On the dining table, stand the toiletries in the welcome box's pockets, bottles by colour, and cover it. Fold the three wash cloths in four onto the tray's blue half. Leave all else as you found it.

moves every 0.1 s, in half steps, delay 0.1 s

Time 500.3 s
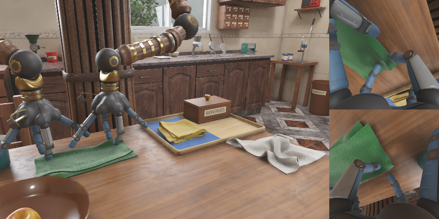C518 R404587415502600502431500572035t500472679i645500659m500527679r354500658e318462440 L453587443498600499438500578035t500527679i645500658m500473679r354500657e525487514

R498498508500494500500t500495500m500506500 L498498508t500505500m500495500
R498498508500494500500 L498500508
R500498506 L496500507
R500498506500498500500 Lt500501500
R501494504 L499494504
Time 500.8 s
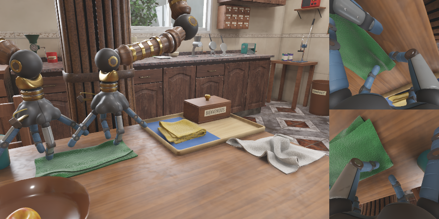C518 R404587417501600502428500569046t500467679i646500657m500533679r354500657e318460439 L452587444498600499438500578045t500532679i646500658m500468679r354500657e525487515

R501490504e499500504 L501488504
R501482504e495498503 L501480504
R501476504e492492498 L501472504
R499470504e491488495 L505466503
R501468502t500497500m500503500e493488496 L512462503t500503500m500497500
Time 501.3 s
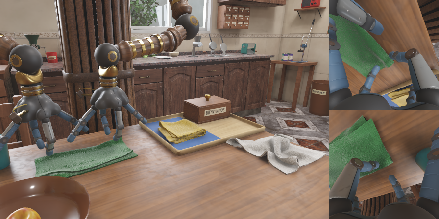C518 R404582417502600502427500569047t500467679i646500657m500533679r354500657e316459440 L452582444498600499438500579046t500533679i646500658m500467679r354500657e526487516

R508468500500502500500t500496500m500504500 L526458505500504500500t500504500m500495500
R516472500499506502500 L540454505500508500500t500504500e544480499
R521478499499510502500 L557458505500510500500e554476500
R525484498499512502500 L565462505502512501500e555474502
R528488497498512501500 L567464505502512499500e553472504
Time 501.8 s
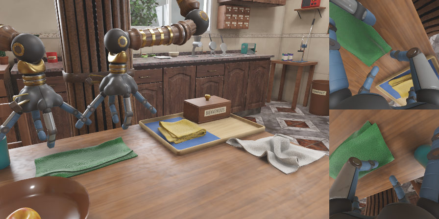C518 R407575417501600501431500573054t500463679i646500657m500537679r354500657e316458439 L463571445498600498443500582055t500537679i646500658m500463679r354500657e537483517

R528492497498514501500t500497500m500503500 L567464505502512499500e552470506
R527494499498518501500t500493500m500507500 L567464504501512498500e552468508
R525496498498522501500 L567464504501512498500e552468508
R521496499499526502500 L567464505502510499500e549466509
R520496501500528500500 L567464505502510499500e547466510
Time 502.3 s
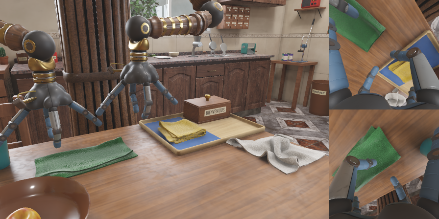C518 R415574415499600500448500585067t500457679i646500657m500543679r354500657e322465442 L483560446499600499454501589055t500537679i646500658m500462679r354500657e555472521

R520496503498530499500 L567466504502512501500e547464510
R518498503498530499500 L567468505500512500500t500503500m500497500e546464512
R518498503500530500500 L570470510501512498500e547462519
R518498503500530500500 L573476515501512498500t500503500e546462523
R520498503500530500500 L578484519502514501500
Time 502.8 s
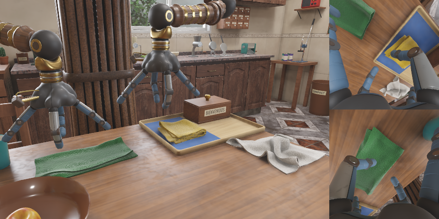C518 R419573415500600500472500596068t500456679i646500657m500544679r354500657e325471448 L500552447500600499464501593060t500540679i646500658m500460679r354500657e566464525

R520498503500530500500 L579488521502514501500
R518498501498528501500 L579490523500514500500
R518500501498528501500e526526526 L578492525500514500500
R518500503500530500500 L578492525500514500500
R518498503500530500500 L578492525501514498500e535456532
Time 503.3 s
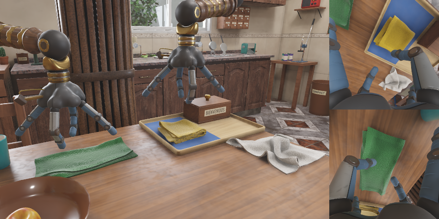C518 R425573415500600500500500600068t500456679i646500657m500544679r354500657e330478454 L522549453499600499477500597061t500541679i646500658m500460679r354500657e578454536

R518498503498530499500 L578492525501514498500e533456530
R518498501498530499500 L579490523500514500500e531458533
R516498500500530500500 L579490523500514500500e527460532
R518498503500530500500e524512504 L579492523500514500500e523460531
R518500503500530500500e519504491 L576492525500514500500
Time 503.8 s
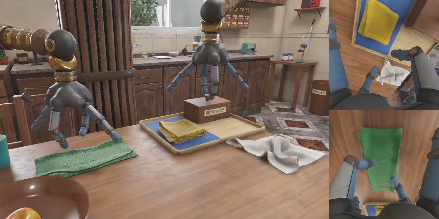C518 R430573415500600500530500595068t500456679i646500657m500544679r354500657e337485461 L545547459500600499491501600061t500541679i646500658m500460679r354500657e587442546

R516500502500530500500e521508499 L576490525500514500500
R514502502500530500500e525516515 L577490523501514498500
R512504501498530499500 L579490523501514498500
R510504503498530499500e517510507 L576490525500514500500
R505504503500528500500e510502492 L576490525500514500500
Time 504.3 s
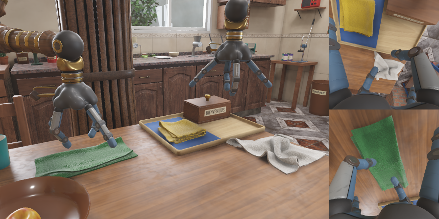C518 R434574416500600500557500582068t500456679i646500657m500544679r354500657e342488463 L567545465500600499505501600061t500541679i646500658m500460679r354500657e592431555

R504504501500528500500 L577492523500514500500
R502504501500530500500 L577492523501514498500
R502504501500530500500e510504503 L577490523501514498500
R501504502500528500500e505498489 L575490522500514500500
R501504502500526500500 L565490519500512500500
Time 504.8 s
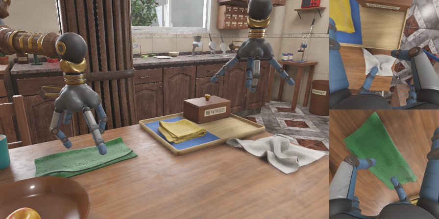C518 R436575416499600500578501563068t500456679i646500657m500544679r354500657e345489464 L589543471500600500519500598061t500541679i646500658m500460679r354500657e595423562

R502504501498522499500 L554492516501510498500
R500502500498516499500e506502502 L538494514501508498500e504488501
R498502501500510500500e501496490 L524494511e502490499
Re501498490 L511496505e501496496
hold
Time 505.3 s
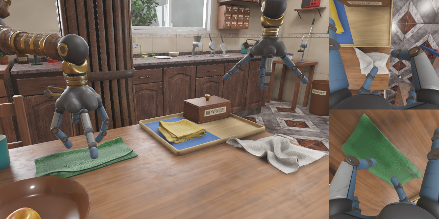C518 R437576416499600500587501549068t500456679i646500657m500544679r354500657e345489464 L601542475500600500527500596061t500541679i646500658m500460679r354500657e596419565

L496498499500502500500
hold
L498498501
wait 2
R496500499 L494498500
hold
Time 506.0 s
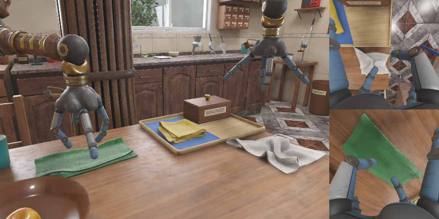C518 R437576416499600500587501550068t500456679i646500657m500544679r354500657e345489463 L601542475499600500527500596061t500541679i646500658m500460679r354500657e596418565

hold
L496496499
hold
hold
R496502501 L498498501
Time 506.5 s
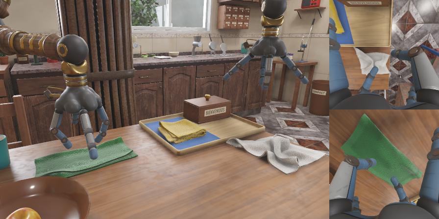C518 R436576416499600500587501550068t500456679i646500657m500544679r354500657e345489463 L601542474499600500527500596061t500541679i646500658m500460679r354500657e596418565

R495508503
R497514505501498498500
R497520505501496498500
R495524505501494498500
R494526507500494500500
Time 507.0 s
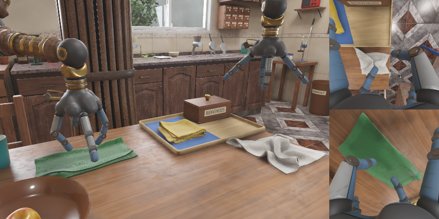C518 R436580416500600500586500551068t500456679i646500657m500544679r354500657e345489463 L601542474499600500527500596061t500541679i646500658m500460679r354500657e596418565

R496526507500496500500
R497522505
R498516501
R498512501
R498508501
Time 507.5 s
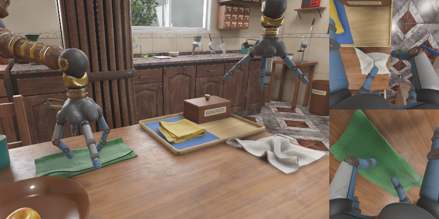C518 R436586418500600500584500553068t500456679i646500657m500544679r354500657e345489463 L601542474499600500527500596061t500541679i646500658m500460679r354500657e596418565

R498504501e505504505
Re505504505
hold
hold
R498504499
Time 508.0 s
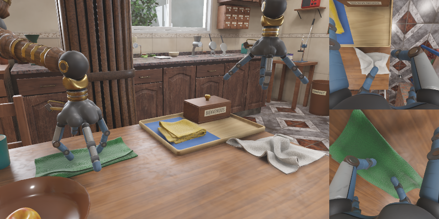C518 R435587418500600500585500553068t500456679i646500657m500544679r354500657e346489464 L601542474499600500527500596061t500541679i646500658m500460679r354500657e596419565

R498510499
R498510501
R498506501
hold
hold
hold
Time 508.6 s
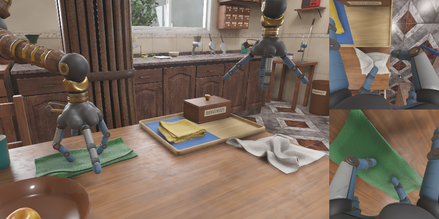C518 R436589418500600500585500553068t500456679i646500657m500543679r354500657e346490464 L601542475499600500527500596061t500541679i646500658m500460679r354500657e596419565

hold
hold
Rm500500501
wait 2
Rt500501500i499500501m500498500
Rt500505499i497500503m500494498r503500503
Rt500508497i493500506m500489496r508500506
Ri493500506
Rt500505499i492500506m500492498r508500506
Ri492500506r508500506
Rt500502500i492500506r508500505
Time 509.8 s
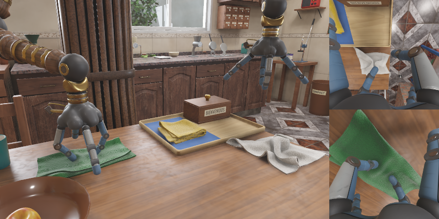C518 R435589418500600500585500553049t500464677i637500665m500533676r364500665e346490464 L601542474499600500527500596061t500541679i646500658m500460679r354500657e596419565

R498502501t500503500i492500505m500497500r508500505
Ri492500505m500498500r508500505
Rt500501501i492500505m500500501r507500504
Ri494500503m500501501
R498502499t500499501i498500501m500502502r501500501
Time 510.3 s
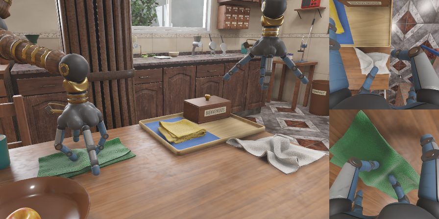C518 R435589418500600500585500553046t500466677i626500672m500531676r375500672e346490464 L601542475499600500527500596061t500541679i646500658m500460679r354500657e596419565

Ri503500498m500501501r497500499
R498504501i507500496m500502501r494500497
Rt500502500m500498500r495500497
R498502501t500504499i498500501m500495499r502500501
Ri494500503r507500504
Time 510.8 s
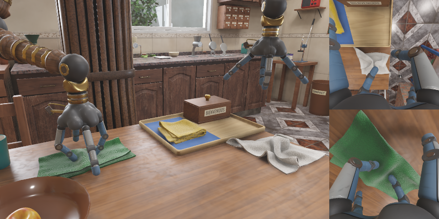C518 R435590418500600500585500553045t500467677i630500670m500531677r371500670e346490463 L601542475499600500527500596061t500541679i646500658m500460679r354500657e596419565

Rt500504499i492500504m500495498r508500505
Ri492500504m500496499r508500504
Rt500503499i493500504r506500503
Rt500502500i494500503
R498504499t500502500m500498500r503500501
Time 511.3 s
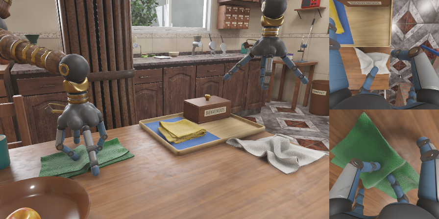C518 R436590418500600500585500553034t500472676i618500676m500525675r382500676e346490463 L601542474499600500527500596061t500541679i646500658m500460679r354500657e596419565

Rm500498500r503500501
R498502501t500501500m500498500
Rt500502500m500498500
hold
Rm500498499
Rt500501500m500497499
R498504501t500501500
hold
Rt500501500
hold
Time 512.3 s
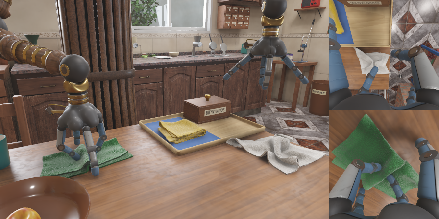C518 R436590418500600500585500553026t500476675i616500677m500521674r384500677e346490463 L601542474499600500527500596061t500541679i646500658m500460679r354500657e596419565

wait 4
Rt500504499m500494498r499500500
Rt500505498m500492497
Rt500505498m500492497
Rt500504499m500494498r501500500
R498504501
Rt500503500m500497499
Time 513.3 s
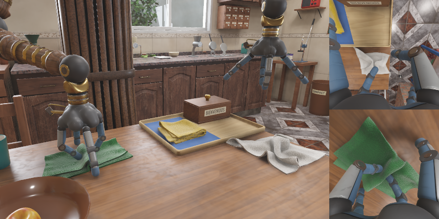C518 R436590418500600500585500553014t500481673i616500677m500514672r384500677e347490463 L601542474499600500527500596061t500541679i646500658m500460679r354500657e596419565

Rm500496499
Rt500503500
Rm500496498
Rt500503499m500495498
Rt500503499
R498504501
Rt500503499m500495498
hold
Rt500503499
Rt500504499m500494497
hold
R496502499
R496496501
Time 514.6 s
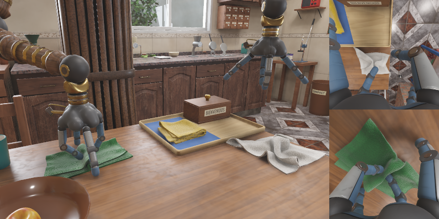C518 R436590418500600500585500553008t500485674i616500677m500512673r385500677e347490463 L601542475499600500527500596061t500541679i646500658m500460679r354500657e596419565

R498486501m500493497
R498476499t500504498
R498466499t500505498
R496458501m500493496
R496454501e492494500
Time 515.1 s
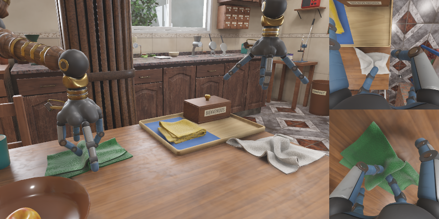C518 R436585418500600500585500553008t500484675i616500677m500512674r385500677e345489463 L601542474499600500527500596061t500541679i646500658m500460679r354500657e596419565

R498454501t500506497m500492496e494496500
R501454504e497498497
R501452504e497498497
R504450507e499498498
R506450510e501500498
